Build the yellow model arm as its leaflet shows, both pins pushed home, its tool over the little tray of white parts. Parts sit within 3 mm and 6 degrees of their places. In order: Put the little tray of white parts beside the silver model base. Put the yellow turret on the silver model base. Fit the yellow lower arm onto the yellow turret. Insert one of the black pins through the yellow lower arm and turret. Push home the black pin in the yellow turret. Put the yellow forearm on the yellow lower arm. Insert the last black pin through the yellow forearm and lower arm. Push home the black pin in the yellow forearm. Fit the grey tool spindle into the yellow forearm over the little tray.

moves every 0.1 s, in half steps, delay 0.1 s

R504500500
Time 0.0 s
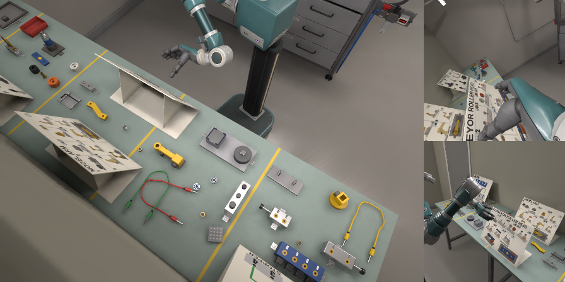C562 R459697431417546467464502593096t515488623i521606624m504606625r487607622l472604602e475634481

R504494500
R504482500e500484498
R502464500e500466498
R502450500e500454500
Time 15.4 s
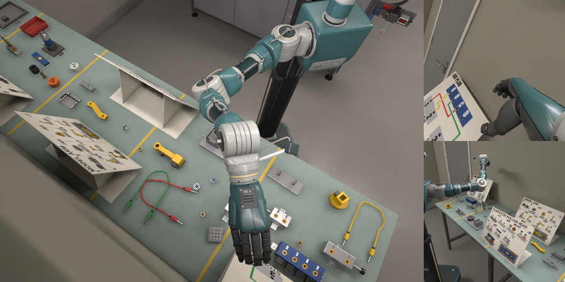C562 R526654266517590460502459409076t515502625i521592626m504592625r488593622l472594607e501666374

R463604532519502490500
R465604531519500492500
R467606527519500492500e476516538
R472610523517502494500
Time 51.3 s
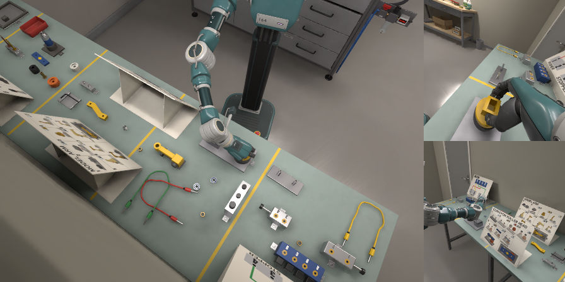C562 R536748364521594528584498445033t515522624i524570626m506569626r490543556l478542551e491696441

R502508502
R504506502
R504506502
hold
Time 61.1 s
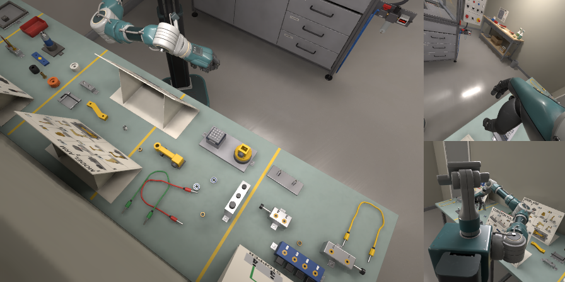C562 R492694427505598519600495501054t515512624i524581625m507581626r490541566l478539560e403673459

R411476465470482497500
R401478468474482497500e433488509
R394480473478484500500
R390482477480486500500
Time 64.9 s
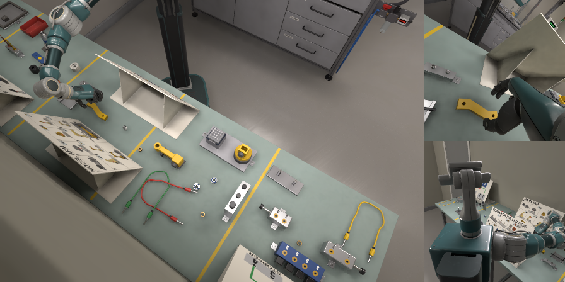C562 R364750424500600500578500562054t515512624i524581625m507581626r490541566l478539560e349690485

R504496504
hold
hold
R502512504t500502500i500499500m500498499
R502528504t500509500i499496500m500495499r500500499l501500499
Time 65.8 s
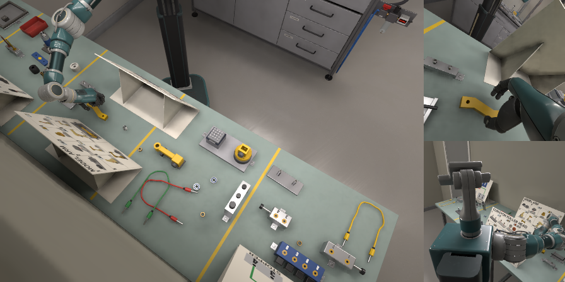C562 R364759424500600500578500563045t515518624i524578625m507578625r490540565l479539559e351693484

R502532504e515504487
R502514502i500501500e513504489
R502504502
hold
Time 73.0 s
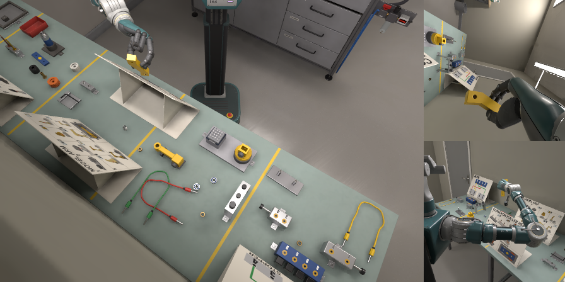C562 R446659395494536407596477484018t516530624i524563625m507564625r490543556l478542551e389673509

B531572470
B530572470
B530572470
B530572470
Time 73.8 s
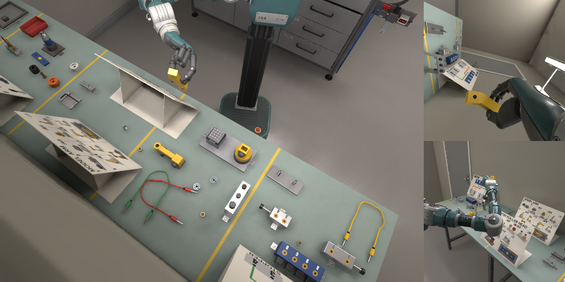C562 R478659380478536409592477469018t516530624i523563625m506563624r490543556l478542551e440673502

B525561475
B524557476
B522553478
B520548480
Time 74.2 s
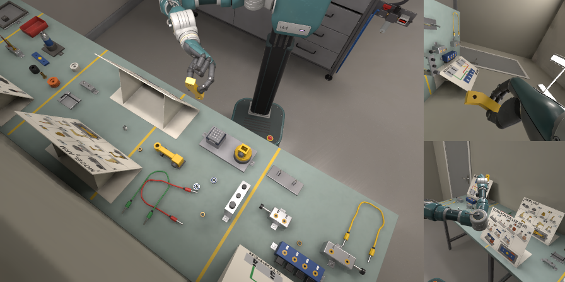C562 R491659372472536411590477462018t516530624i523563625m506563624r490543556l478542551e462673497

B518543482
B516538484
B513534486
Rt500514496m500494498 B511528489
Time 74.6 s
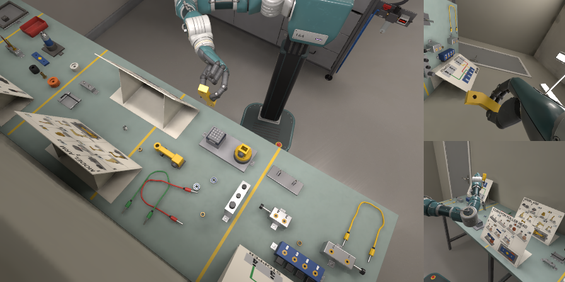C562 R500659365467536413587477457018t516530624i523563625m506563624r490543556l478542551e478673492

B509522491
B507516493
B504511495
hold
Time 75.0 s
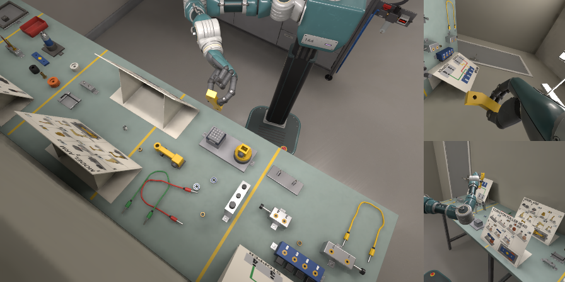C562 R504659362465536414586477455018t515530624i523563625m506563624r490543556l478542551e486673489

hold
hold
hold
hold
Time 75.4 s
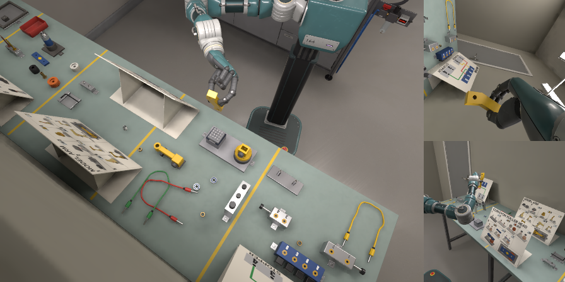C562 R505659362464536414586477455018t515530624i523563625m506563624r490543556l478542551e487673488

hold
hold
hold
hold
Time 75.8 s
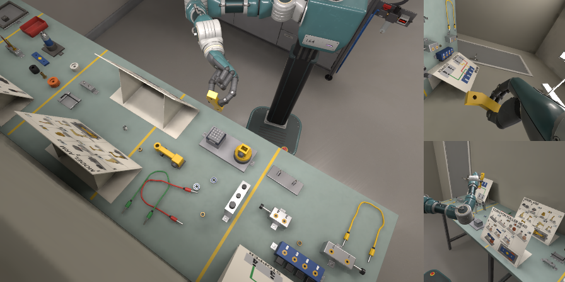C562 R505659361464536414586477455018t515530624i523563625m506563624r490543556l478542551e487673488

R505508494498502500500
R507522487496502500500
R512542475492504499500
R515558467488506501500
R522574464486508501500
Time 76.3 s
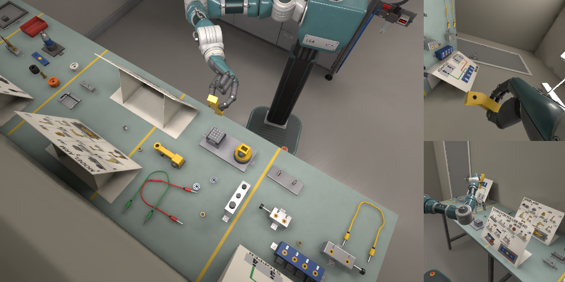C562 R505664359463534413585475454018t515530624i523563625m506563624r490543556l478542551e487675487

R528584465484508502500e510572477
R535588473484508502500e522608476
R536590483482510500500e538634484
R541588496482510500500e557648494
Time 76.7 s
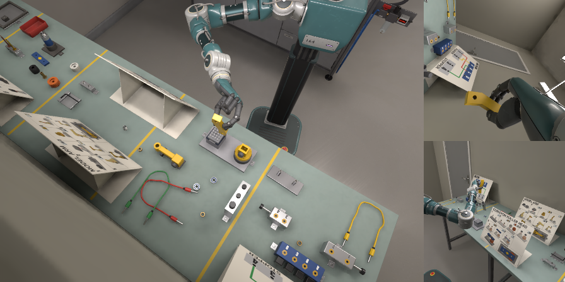C562 R510680351458525413583471452018t515530624i523563625m506563624r490543556l478542551e489689482

R549594511482510500500e580662508
R554598525482512502500e604660524
R558596540482512502500e620646542
R562590548482512502500e631624555
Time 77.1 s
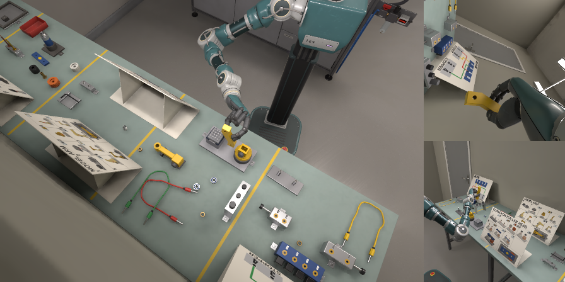C562 R518698353452514413579464451018t515530624i523563625m506563624r490543556l478542551e504720483

R561584554484510500500e633602561
R557578554486508501500
R548570547490508501500
R537560536492506501500
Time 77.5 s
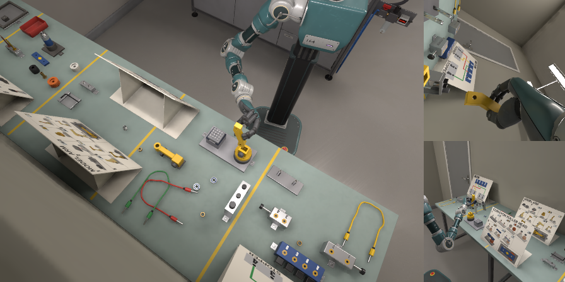C562 R529715364446504416576459450018t515530624i523563625m506563624r490543556l478542551e531741495

R524550522
R513536513496502500500
R506522505
R504514502500500500500
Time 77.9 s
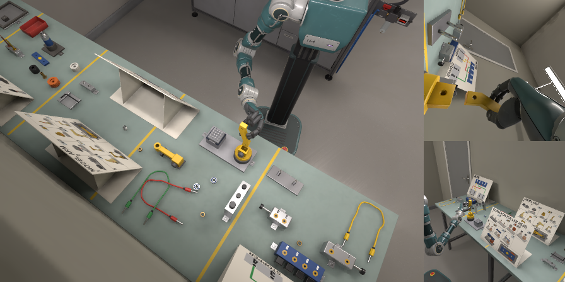C562 R534726369444500417574457449018t515530624i523563625m506563624r490543556l478542551e545746502

R504506500
hold
hold
hold
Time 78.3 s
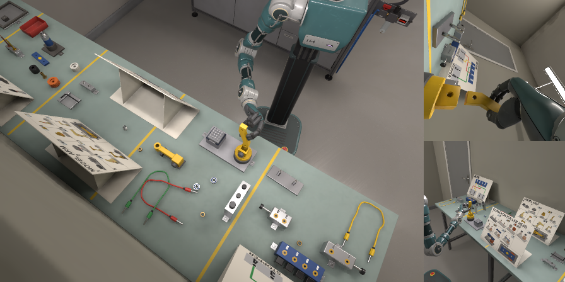C562 R535728369444500417574457449018t515530624i523563625m506563624r490543556l478542551e546746502

R502500500
R500504498
R498506498502500500500
R498506498
R498506498502500498500
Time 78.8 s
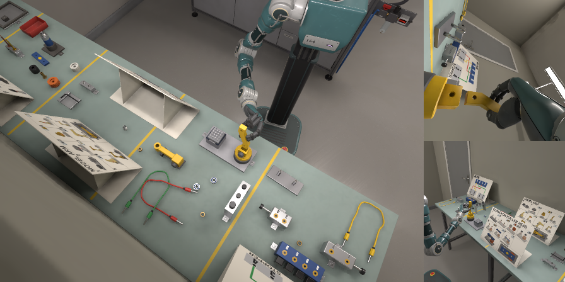C562 R534729369444501417574457449018t515530624i523563625m506563624r490543556l478542551e545746502

R500506498
R500506496
R500506498502500500500
R500508498
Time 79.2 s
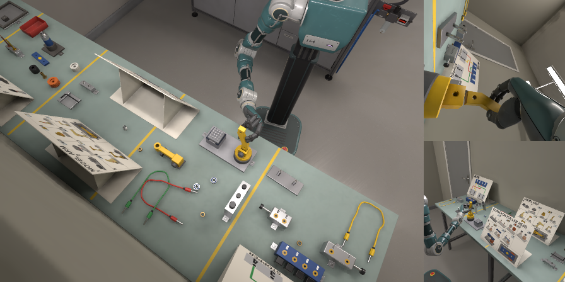C562 R533730368444502417574457448018t515530624i523563625m506563624r490543556l478542551e545746501

R502510500
R502510500
R504510502
R502510502
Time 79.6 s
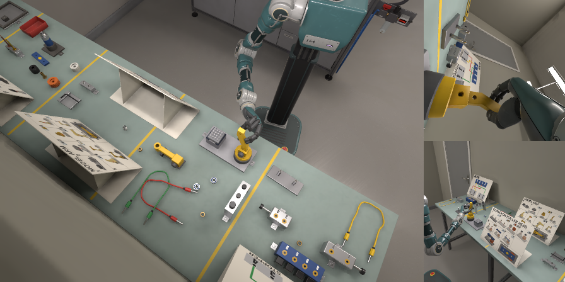C562 R533732368444503417574457448018t515530624i523563625m506563624r490543556l478542551e545747501

R502512502
R502510500
R504510500
R504510500
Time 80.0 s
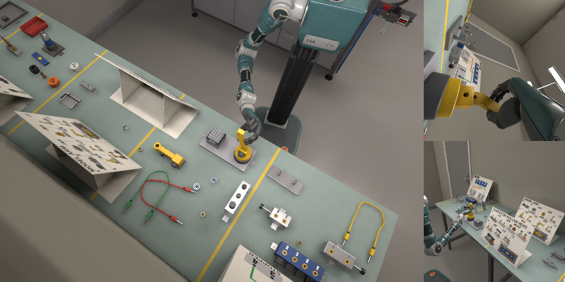C562 R533735368444503417574457448018t515530624i523563625m506563624r490543556l478542551e546747501

R502512502
R502510502
R502510502
R502510500
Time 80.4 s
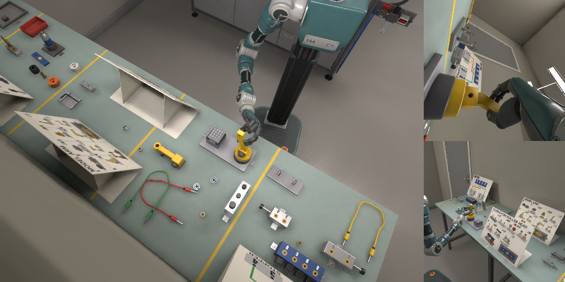C562 R533737368444503417574457448018t515530624i523563625m506563624r490543556l478542551e547747502

R502512500
R502510500m500495498
R504510502
R504506502
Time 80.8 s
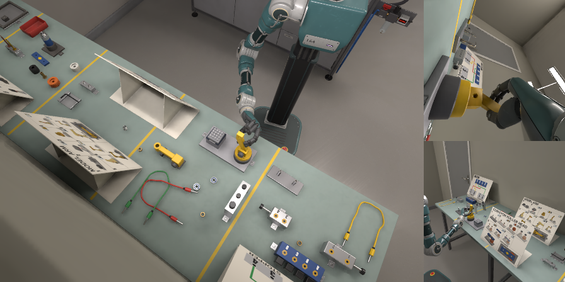C562 R533739368444503417574457448018t515530624i523563625m506563624r490543556l478542551e548747502

hold
R502502500
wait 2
Rt501509498i500494498m500497499
Rt500501500i500499500m500499500
Rt500499500i500501500m500501500
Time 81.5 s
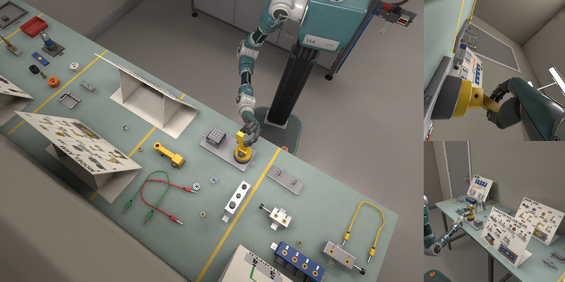C562 R533740368444502417574457448019t515530624i523563625m506564624r490543556l478542551e548747502

Rt500499500i500502500m500502500
Rt500498500i500502500m500502500
Rt500498500i500502500m500503500
Rt500493500i500507500m500507500r500499502l500499502
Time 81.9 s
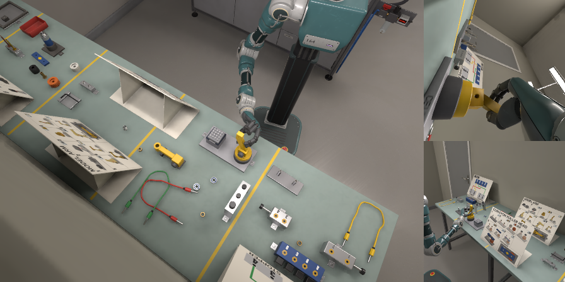C562 R533740368444503417574457448023t514527624i523566625m506566625r490543556l478542551e548747502

Rt501493500i500508500m500507500r500499504l501498503
Rl501497504
Rr500499506l501499505
Ri501501500r500499505
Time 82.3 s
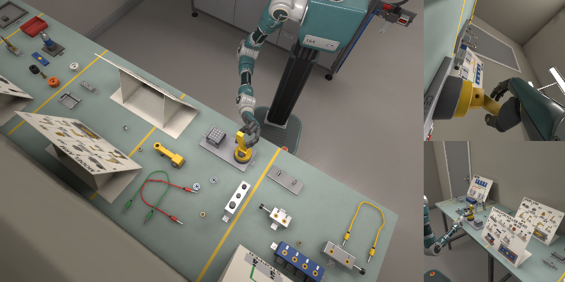C562 R533740368444503417574457448038t515520624i523573625m506573625r490542560l479539554e548747502

Rr500499505l500500503
R504498502r500500502
R507498507r500500501l500500501
R513496515m500501501
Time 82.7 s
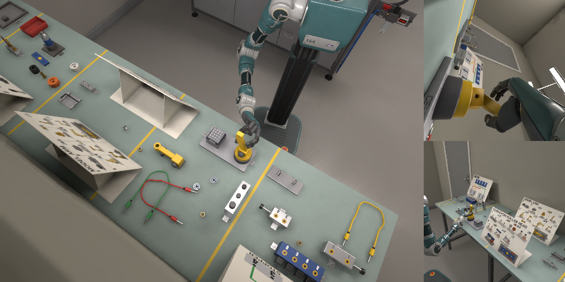C562 R533740368444503417574457448039t515520624i524574625m506573625r490540565l479539559e548747502

R521490528
R527488537
R525490535
R520494526
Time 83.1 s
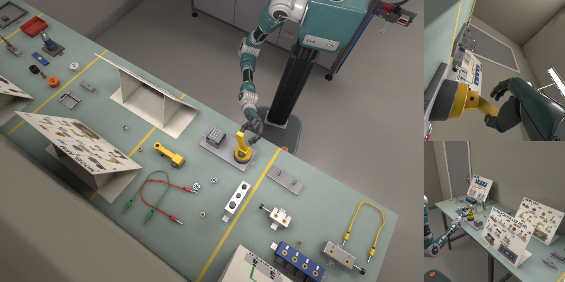C562 R537739373444503417574457448040t515520624i524574625m506574626r490540566l478539559e551747506

hold
hold
hold
hold
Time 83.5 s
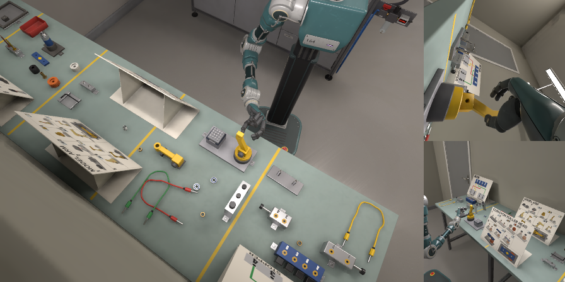C562 R539738376444503417574457448040t515520624i524574625m506574626r490540566l478539559e553746510

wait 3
R502500500
hold
hold
R504490502502500498500
R504476502504500496500
R504454500509500493500
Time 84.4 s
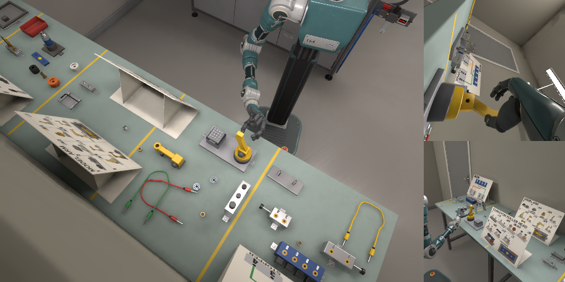C562 R539738376444503417574457448040t515520624i524574625m506574626r490540566l478539559e552746510

R504434496511500489500
R503412490517500486500
R502398482524502482500
R499392474526502480500e422488414
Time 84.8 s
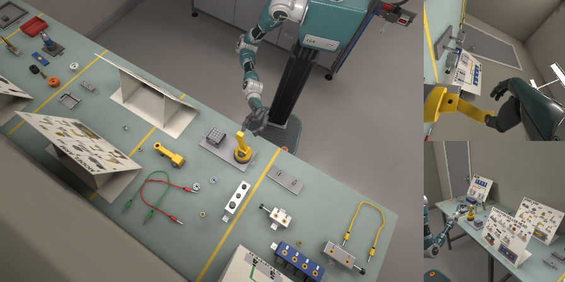C562 R539726375444514418571456444040t515520624i524574625m506574626r490540566l478539559e545745507

R499398468528502479500e425484386
R498412460530500479500e429476366
R497426453530500479500
R493444445532502477500
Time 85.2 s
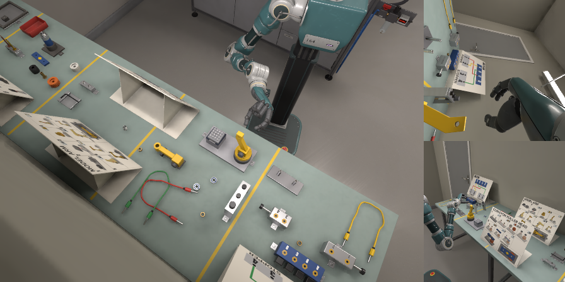C562 R538706368447537424564458435040t515520624i524574625m506574626r490540566l478539559e530742485

R494458441532502477500
R492472437532502477500
R492482435530502477500
R493490433530502477500
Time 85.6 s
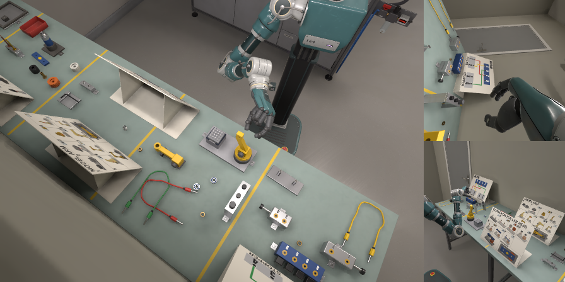C562 R537699356454561435557464426040t515520624i524574625m506574626r490540566l478539559e523733458

R493494431530502477500
R491498433530502477500
R490504435530502477500
R494518437530500477500
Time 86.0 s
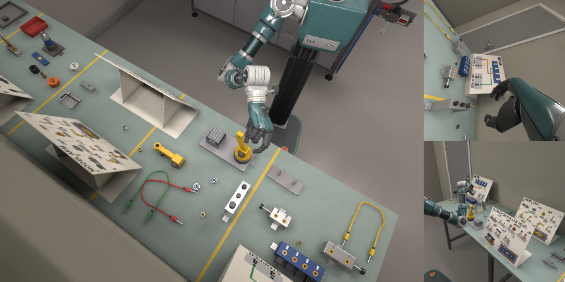C562 R535698343465580452551473418040t515520624i524574625m506574626r490540566l478539559e523723439

R494530441530500477500
R493546445530502477500
R493558451528502477500
R494574459528502479500
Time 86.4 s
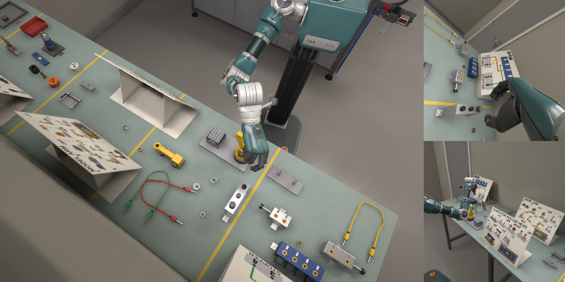C562 R534705331480594472546484413040t515520624i524574625m506574626r490540566l478539559e527714427

R493580465528502479500
R496576476526502482500
R498564482520502484500
R501548490515502489500
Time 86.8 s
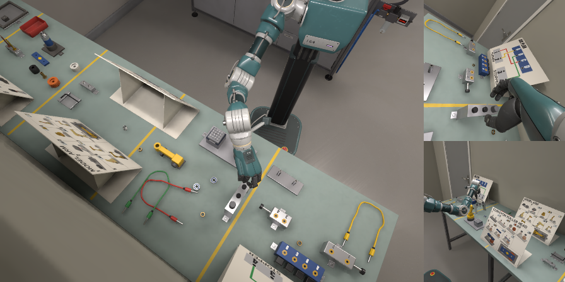C562 R533721324494600492544495410040t515520624i524574625m506574626r490540566l478539559e530710421

R500530496509500493500
R502512500
hold
hold
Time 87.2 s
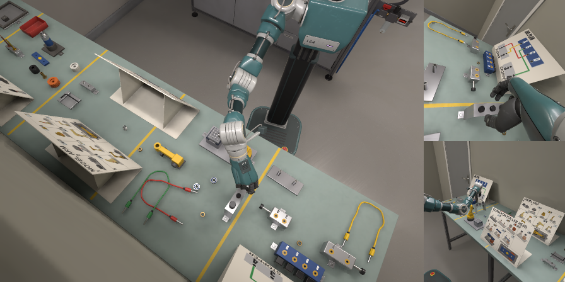C562 R533728323500600500543499410040t515520624i524574625m506574626r490540566l478539559e532708419

hold
hold
R504512500t500503500i500498500m500498499
R506526499502500500500t500507499i499496500m500496499r500500499l500500499
R508542499t500502500i500499500m500498500r500500501l500500501
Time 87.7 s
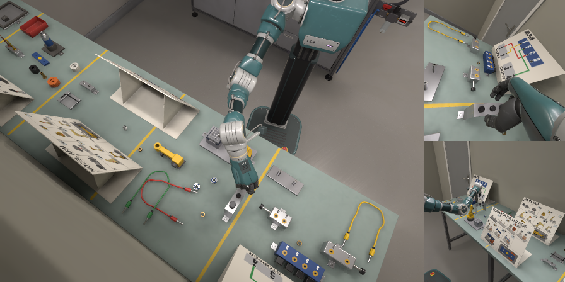C562 R533729323500600499543499410039t515520624i524574625m506574625r490540566l478539559e532709419

R508548497t500499500r500500501
R506548499i500501500
R504538500
R502524502t500499500
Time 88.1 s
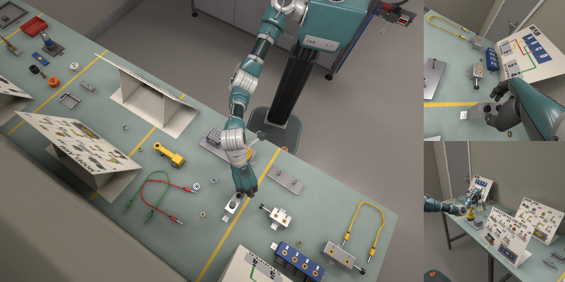C562 R534738322500600500543500410035t515522624i524573625m506572625r490540566l478539560e534711420

R502512502
hold
R504500502
hold
